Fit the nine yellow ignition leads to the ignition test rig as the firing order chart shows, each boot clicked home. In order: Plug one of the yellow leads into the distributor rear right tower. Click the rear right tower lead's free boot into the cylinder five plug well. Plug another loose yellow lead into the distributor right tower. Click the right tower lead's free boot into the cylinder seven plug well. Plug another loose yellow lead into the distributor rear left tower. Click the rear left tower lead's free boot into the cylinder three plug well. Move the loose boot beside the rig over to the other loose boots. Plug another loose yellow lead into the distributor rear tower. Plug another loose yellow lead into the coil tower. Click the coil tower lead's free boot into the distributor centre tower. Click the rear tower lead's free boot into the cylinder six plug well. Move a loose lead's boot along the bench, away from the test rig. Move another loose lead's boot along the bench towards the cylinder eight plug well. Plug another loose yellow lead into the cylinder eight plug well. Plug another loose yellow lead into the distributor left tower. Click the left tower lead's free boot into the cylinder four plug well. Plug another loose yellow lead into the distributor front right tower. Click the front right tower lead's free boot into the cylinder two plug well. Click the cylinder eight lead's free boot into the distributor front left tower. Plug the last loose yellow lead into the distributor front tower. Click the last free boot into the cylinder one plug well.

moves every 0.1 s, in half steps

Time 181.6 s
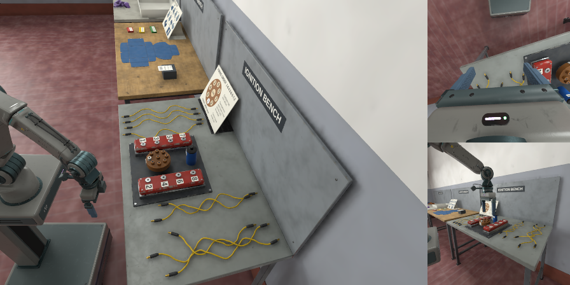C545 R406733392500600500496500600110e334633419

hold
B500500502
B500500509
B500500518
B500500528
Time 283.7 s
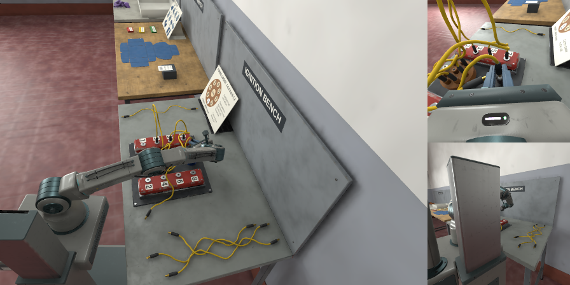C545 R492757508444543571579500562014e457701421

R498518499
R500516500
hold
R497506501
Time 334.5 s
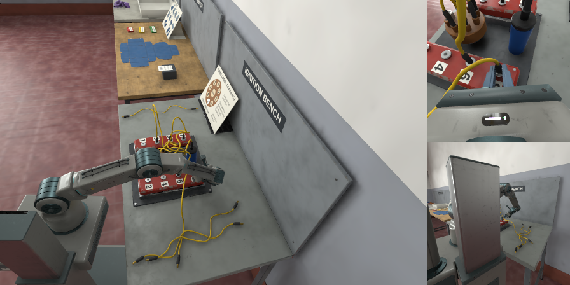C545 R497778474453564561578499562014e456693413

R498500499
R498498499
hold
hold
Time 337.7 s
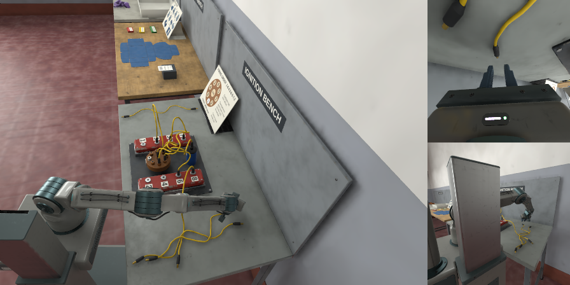C545 R555788437530577556412500548024e461706379

hold
R502522501503500499500
R504542502
R505548502503500499500
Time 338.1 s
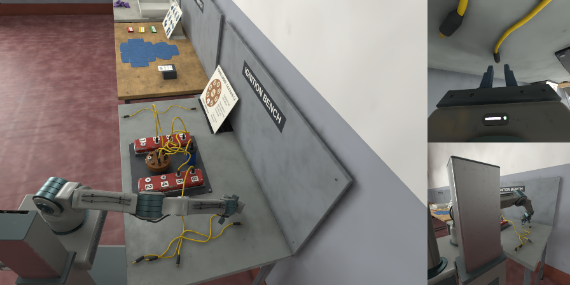C545 R555793437531576557412500547024e462710379

R504540502503500497500
R500534500
R501526498
R500514500
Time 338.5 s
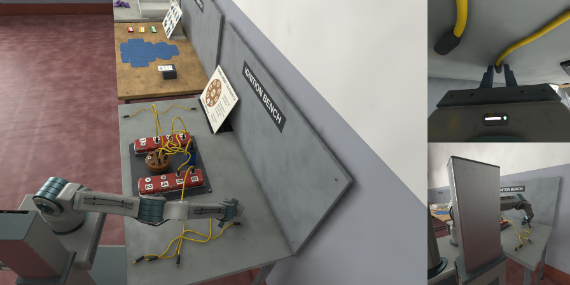C545 R556800437531575558412500547024e463717378

hold
hold
R500502500500500500476
hold
hold
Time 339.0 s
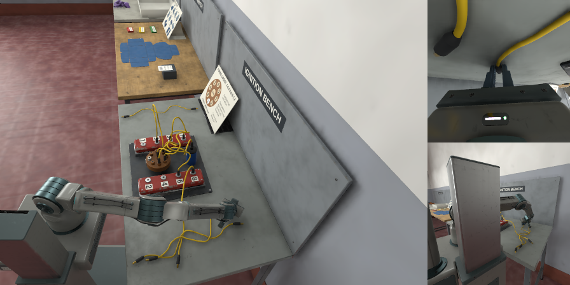C545 R556800437532575559412500547013e463717378

hold
R499498502
R501472503
R501440503
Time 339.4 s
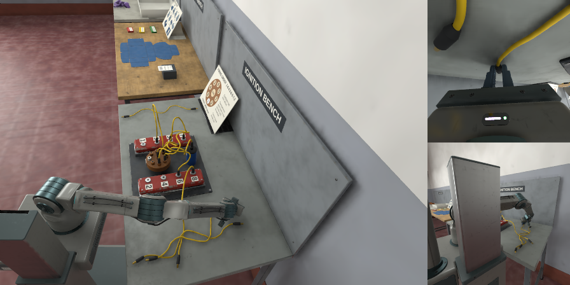C545 R556797437532575558412500548013e462716378

R496420505497498501500
R491414511497498503500
R487400525494496504500
R479390532490494507500
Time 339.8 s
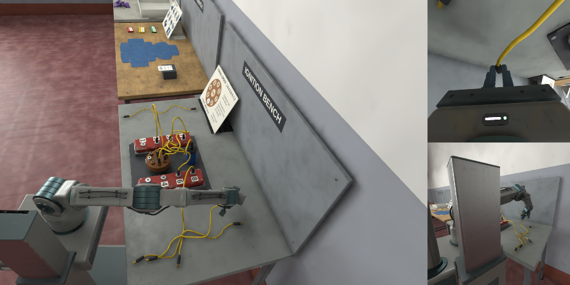C545 R553776441529577556411500546013e460701380

R473384536489490506500
R467386533487488505500
R461386528486484507500
R452388522484480506500
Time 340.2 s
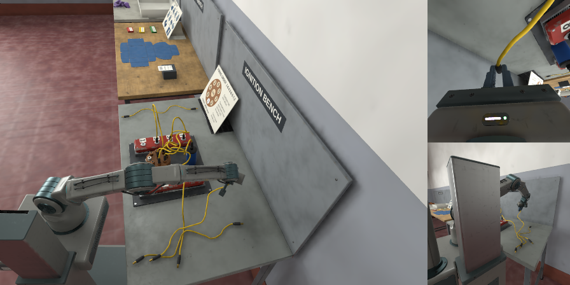C545 R546752447520584551407500537013e455684388

R445392519484476506500
R437396518481472507500
R424404512478466505500
R412418504474458504500
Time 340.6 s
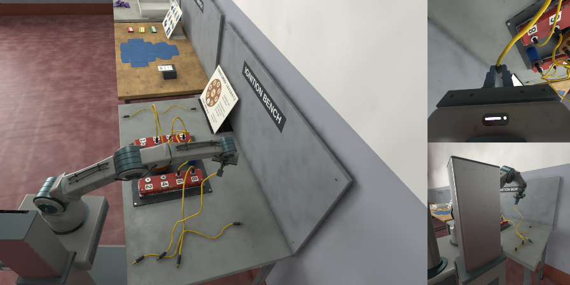C545 R531730450507591540401501515013e447670393

R399440491471450502500
R387464482467442500500
R381482477466438498500e437434493
R379492471466436493500
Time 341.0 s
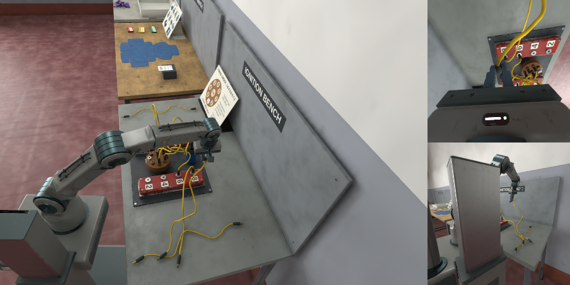C545 R510723447497598521402501478013e435656394

R379496467468436488500
R377496471468434483500
R377494471470436480500
R379496476472436479500
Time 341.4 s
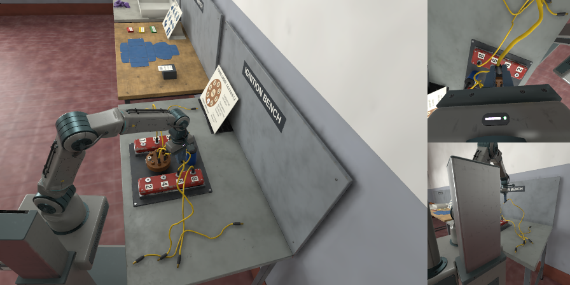C545 R480722440507600495428502431013e412639394

R380506489476438476500
R383518511481438474500
R391532536485444476500
R402542556488450477500
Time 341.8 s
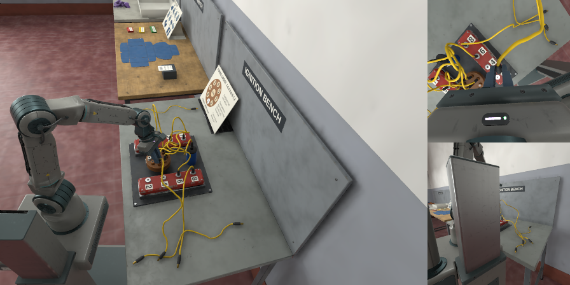C545 R456727444530595489465501406013e383630398

R413548570493454477500
R415550576497458479500
R417552576498458479500
R419554577500458480500
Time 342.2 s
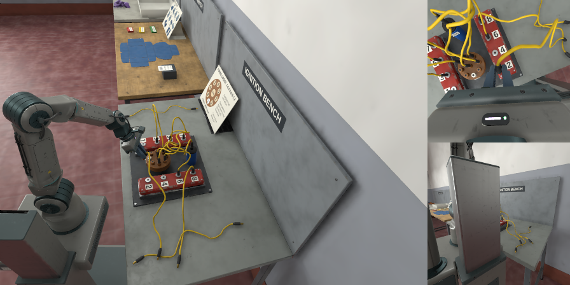C545 R438738460548588499497500400013e378630401

R428556581500460480500e569514531
R445558587501464478500e603528553
R479562594504474477500e622550584
R509564601506484476500e618568608
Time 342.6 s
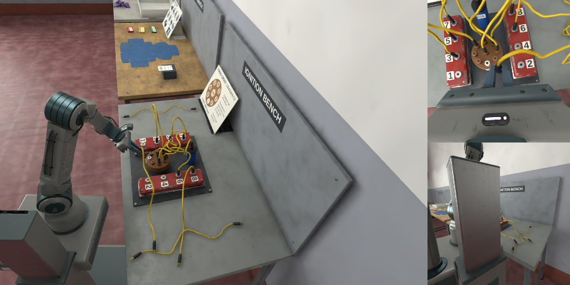C545 R429751480560579512521500402013e398636413

R528564603507490475500e599580615
R537560598506492476500e576586609
R543552585506494481500
R547540570506496483500
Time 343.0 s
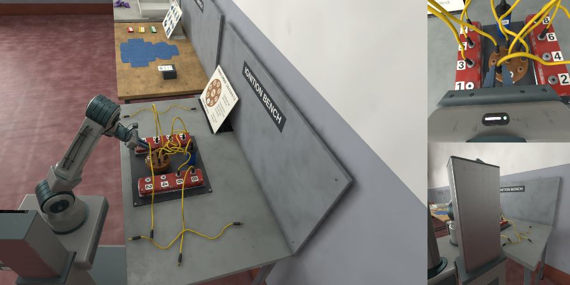C545 R436762498569570519526501403013e415654436

R550524545503496488500
R550510525
R536500508
hold
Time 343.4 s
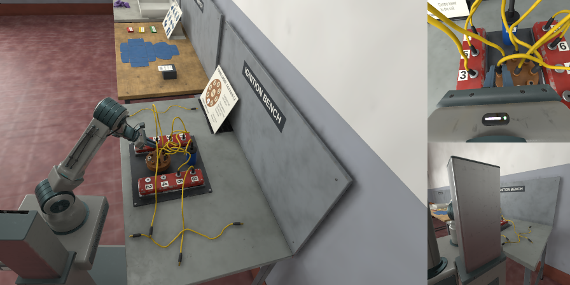C545 R444766505572566522528501404013e419659440

hold
hold
hold
hold
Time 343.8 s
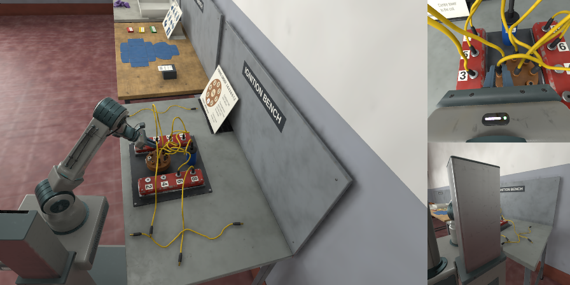C545 R445766505572566521528501404013e419659440

R503500499
hold
hold
hold
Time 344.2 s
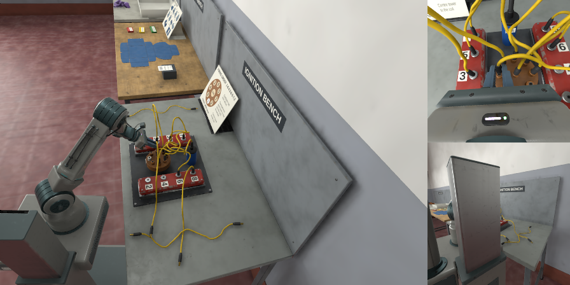C545 R445766505572566521528501404013e419659440

hold
hold
hold
hold
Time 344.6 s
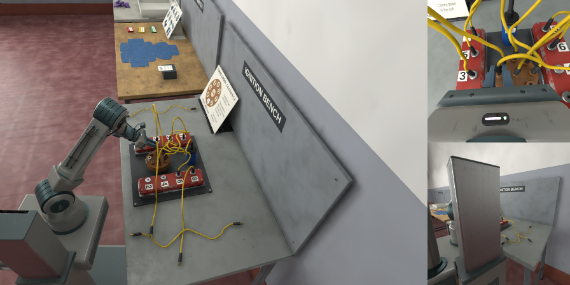C545 R445766505572566521528501404013e419659440

hold
hold
hold
hold
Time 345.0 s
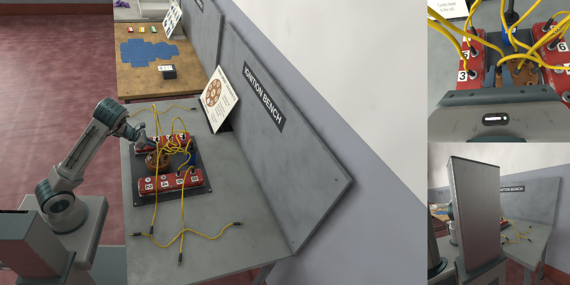C545 R445766505572566521528501404013e419659440

hold
hold
hold
hold
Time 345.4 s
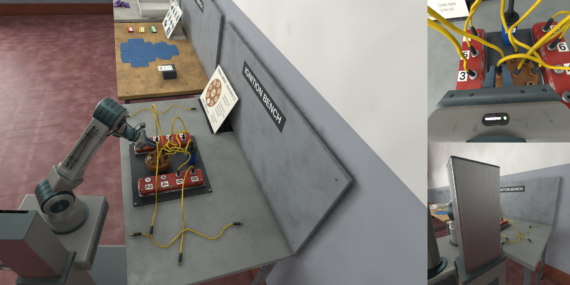C545 R445766505572566521528501404013e419659440

hold
hold
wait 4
R499508502
R499518502501500498500
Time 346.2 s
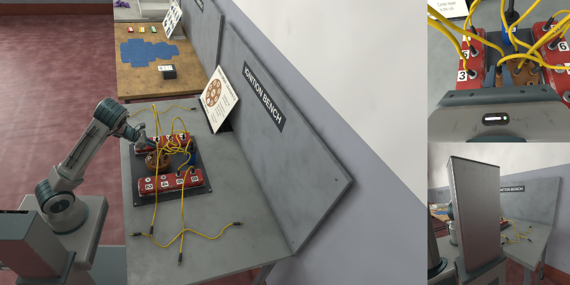C545 R445767505572566521528501404013e420660441

R501522503
R500518500e511518509
R500510500
hold
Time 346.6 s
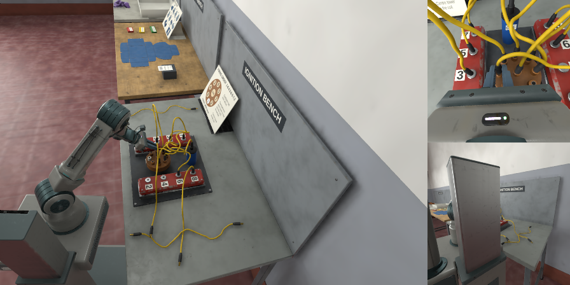C545 R445770505573565522528501404013e421663443

hold
hold
R500512500
R500522500499500502500
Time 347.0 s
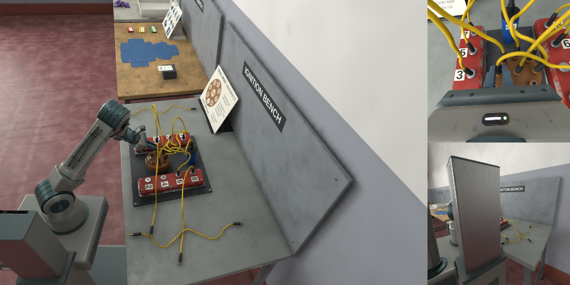C545 R445771505573564522528501404013e422663443

R500528500498500505500
R502532501
R502526501498500504500
R500526500499500502500
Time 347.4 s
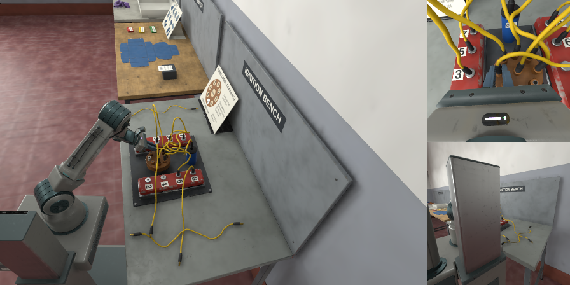C545 R445772505574564522528501404013e422665444

hold
R500524500498500505500
hold
hold
R500510500
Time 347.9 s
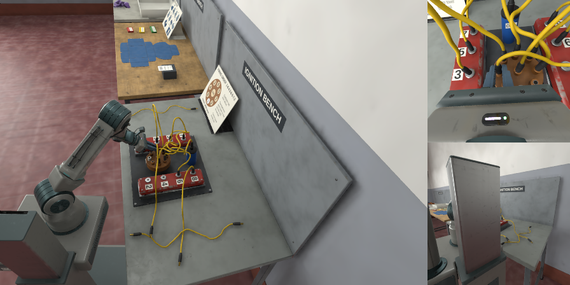C545 R445773505574563522527501404013e422665445

R500498500
R500496500
hold
hold
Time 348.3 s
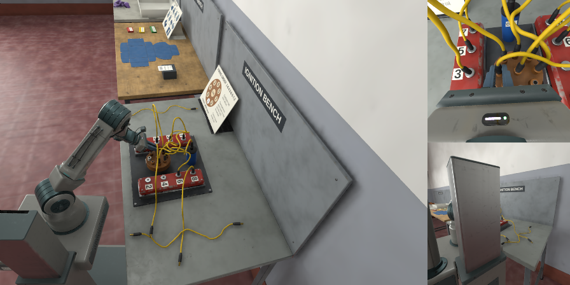C545 R445773505572566521527500404013e422664444

R500496500501500498511
hold
R498498499500500500500
R500500500
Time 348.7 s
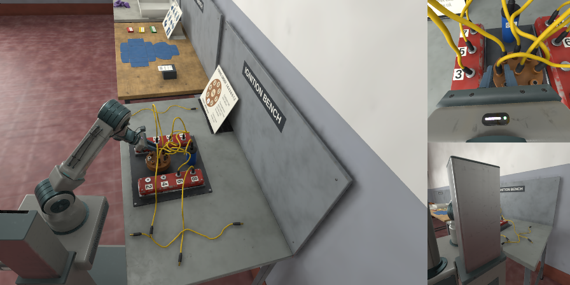C545 R445772505573565521528501404024e421664444

R491488496
R473468492e486476487
R457452487500502500500e475466482
R450450484499508502500
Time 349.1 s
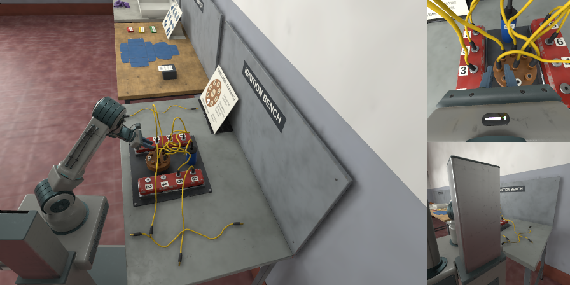C545 R439764503573565520526501403024e418659441

R439454475499528506500
R426462460498558514500
R429472448499582522500e478496514
R445480442502594525500e499506506
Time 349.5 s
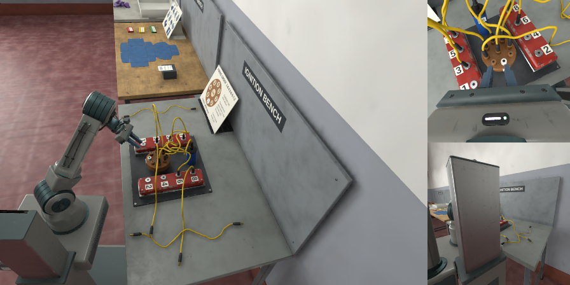C545 R425757496569572494489502401024e411654442

R467486441506598525500e513506495
R480488443510598522500e522500481
R488490444515598520500e526494468
R496492446519598517500
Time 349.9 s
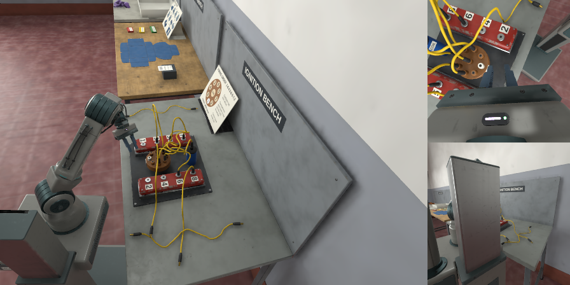C545 R420754482533585459420502440024e414654438

R503494444520598514500
R508496444522598510500
R511498441524598506500e504468423
R517500439523598502500
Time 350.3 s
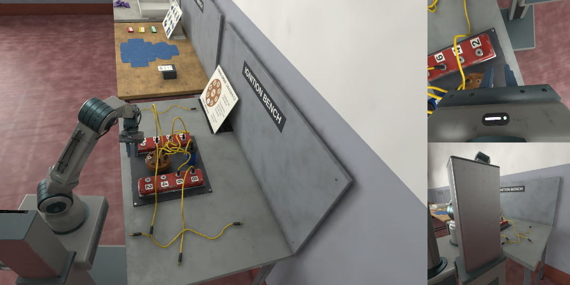C545 R421754471502592462400502500024e416647423

R520502437521596497500
R523504436521596492500
R528506434518596489500
R533508427516596485500
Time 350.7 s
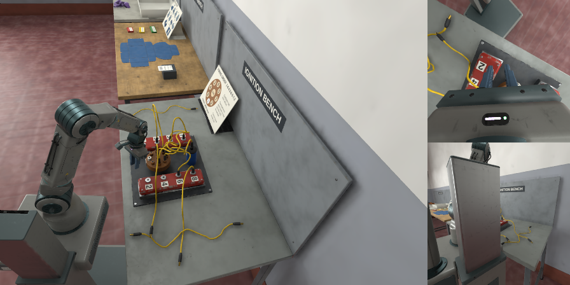C545 R426755457486598483426501567024e407639408

R537510424513596482500e445472451
R540512422509596480500
R543514416505596480500
R543516414501596478500
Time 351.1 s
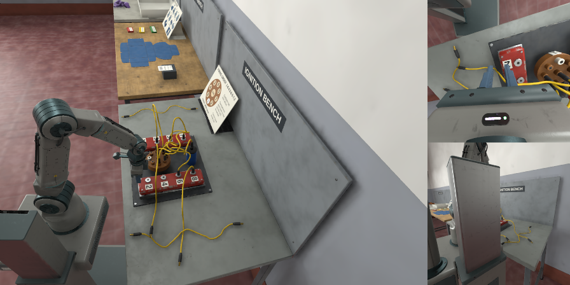C545 R435758437496600499500501600024e396633400

R544516412497594477500
R545518411493594477500
R543522410488594479500
R539528410483594479500
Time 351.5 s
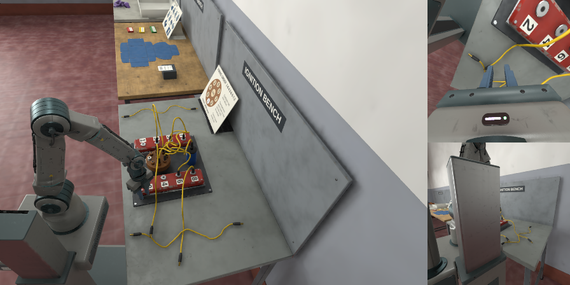C545 R444762417510599490566501575024e393633399

R535534408478594481500e546516519
R530542410473590483500e566526530
R526554418471582487500e584538543
R521570435473568492500
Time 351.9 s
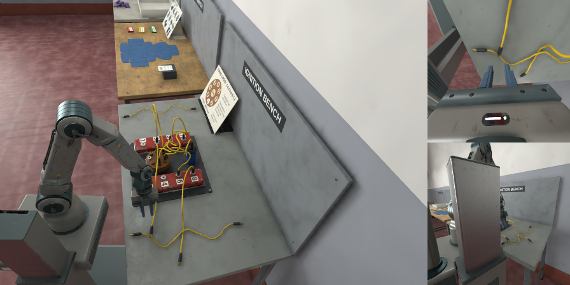C545 R450773399506594466598500519024e407638405

R514576456480548495500
R506570476489522500500
R501550494496506500500
R500524500
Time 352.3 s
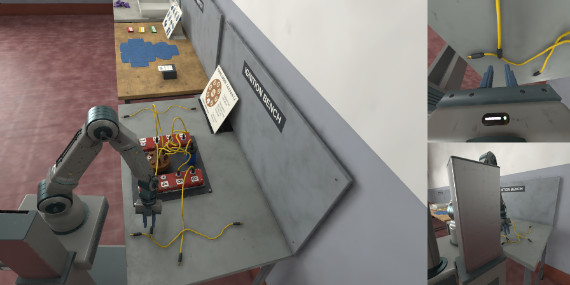C545 R451786395501591459600500502024e422649414

hold
hold
hold
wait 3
R499500502
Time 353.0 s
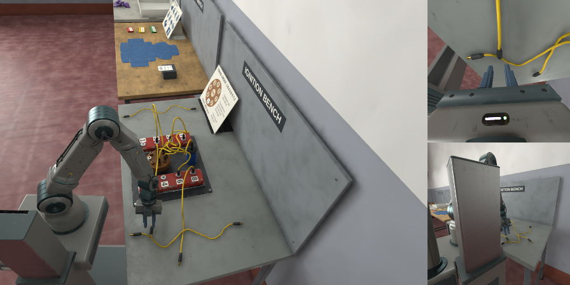C545 R451786395501591459600500503024e423649415

hold
hold
hold
R503522499
R503544499500502500500
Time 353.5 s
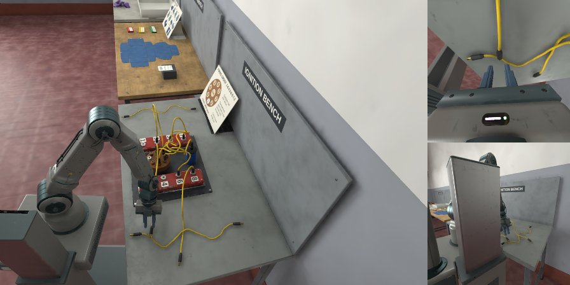C545 R451787395501591459600500503024e424651416

R504548500500504500500
R504540500
R501534498
R500528500
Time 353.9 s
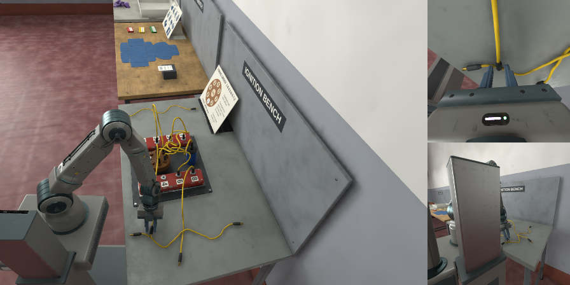C545 R452796395500591459600500501024e430658422

R500516500
hold
hold
hold
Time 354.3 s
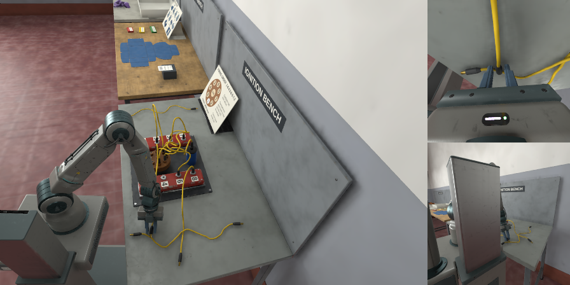C545 R452799395501591459600500501024e432660424

R501496503
R500492504503500499500
R500494504
hold
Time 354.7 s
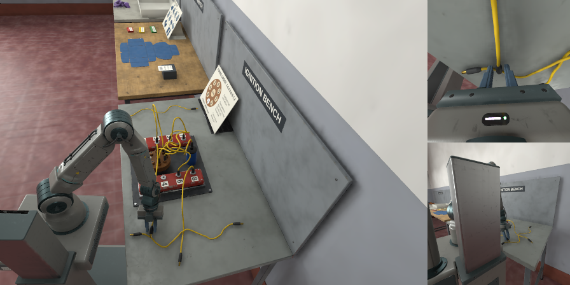C545 R452798395501592460600499501024e431659423

hold
hold
R500500500500500500476
hold
hold
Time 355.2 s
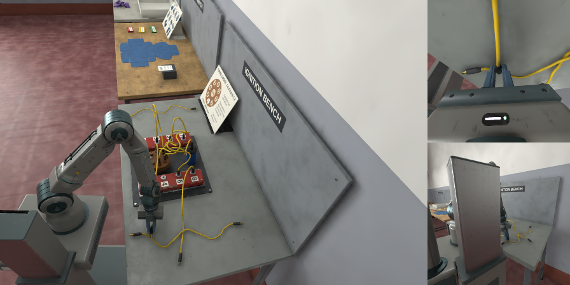C545 R452798395501592460600500501013e431659423

hold
R500494500
R500470500
R500444500502500501500
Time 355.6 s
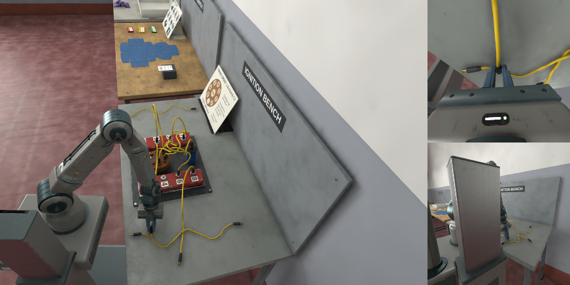C545 R452795395501592460600499501013e429657422

R499430506506498501500
R503424517511498500500
R508412536523496502500
R510400555536492503500
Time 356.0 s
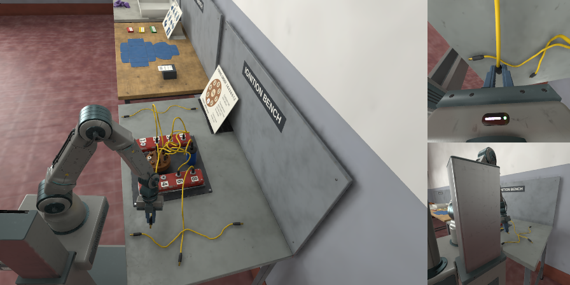C545 R453781398501594467600500503013e416643408

R511396567547490504500
R513402578553490504500
R515416593560488508500
R518432605567486508500
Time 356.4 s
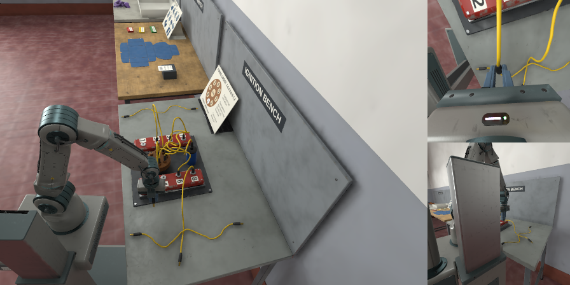C545 R455760413500600501600500510013e400635393

R520460617572486511500
R518490625575486514500e581536438
R516520624572486515500
R511540615564488514500
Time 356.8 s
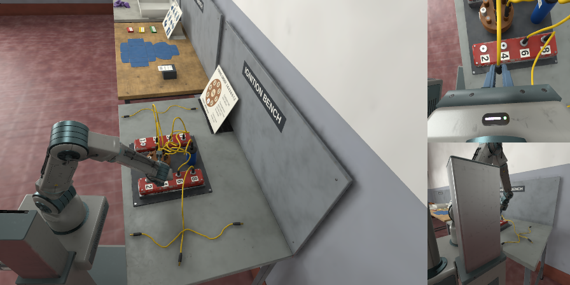C545 R458753439489586549598501521013e414641382

R505552601550492512500
R498556582533496509500
R493552558518498504500
R491546540
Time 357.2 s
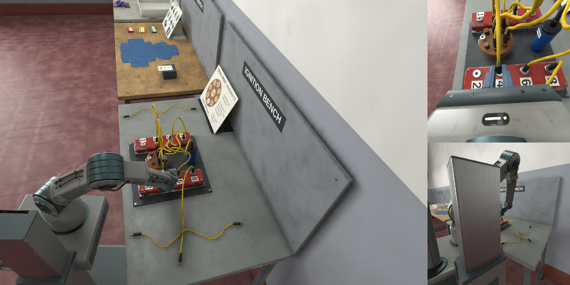C545 R459765460479565573596500528013e436659374

R492528523
hold
R500502500
hold
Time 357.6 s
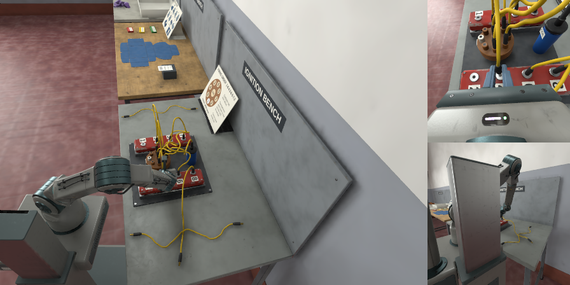C545 R458769462479564574596500527013e439663374

hold
hold
hold
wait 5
R499512502
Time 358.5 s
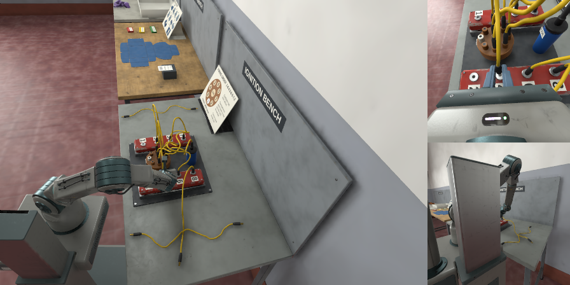C545 R458769462479564574596500527013e439663374

R498524504
R501524503
R500520500
R497518501
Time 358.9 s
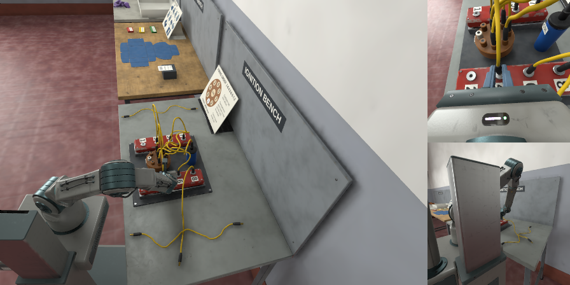C545 R458774463479564574596500528013e442667374

R499516502
R500508500
hold
hold
